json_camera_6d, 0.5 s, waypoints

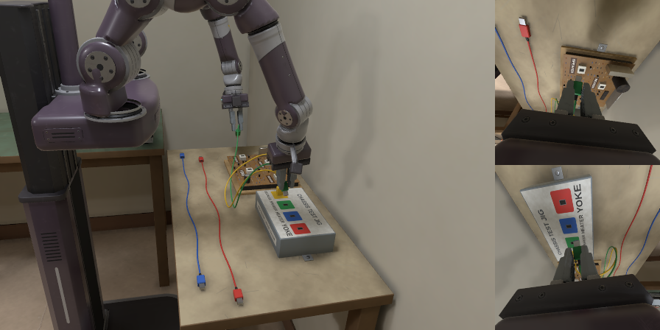R 98 44 957, -1 73 69, -97 17 -19, 17. L -38 -140 1391, 9 99 14, 98 -11 18, 17. Base. Camera 605, 4 -91 -42
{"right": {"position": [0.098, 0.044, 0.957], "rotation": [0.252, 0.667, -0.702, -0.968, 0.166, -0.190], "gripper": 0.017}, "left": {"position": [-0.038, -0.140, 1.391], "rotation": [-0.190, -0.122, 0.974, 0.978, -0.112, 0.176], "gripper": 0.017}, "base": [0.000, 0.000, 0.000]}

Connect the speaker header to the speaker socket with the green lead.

{"right": {"position": [0.115, 0.060, 1.022], "rotation": [0.163, 0.879, -0.449, -0.974, 0.070, -0.217], "gripper": 0.000}, "left": {"position": [-0.020, -0.099, 1.397], "rotation": [-0.190, 0.223, 0.956, 0.975, -0.068, 0.210], "gripper": 0.000}, "base": [0.000, 0.000, 0.000]}
